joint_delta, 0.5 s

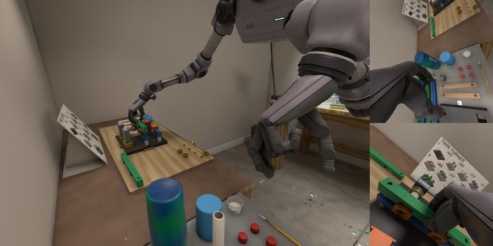R joints -5 43 80 49 -41 -11, 438 -567 139, 0 -3 -100, 100 1 0, 18, tips 15 31 124, 22 64 125, 5 64 125, -12 42 56, -28 40 50. L joints 9 20 119 31 -103 -49, 450 343 298, 4 38 -93, -52 80 30, 65, tips 15 -7 125, 24 -86 125, 5 -87 125, -11 -40 66, -27 -37 60. Torso joints 796. Base. Camera 727 463 466, -49 -81 -32, -85 53 -5

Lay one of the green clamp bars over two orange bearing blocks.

R498500498508504496485t503529488i499484494m500485494r500500500l500499501 L500500500500500500501t500500500i500500500m500499500r500500499l500500500 B500500500
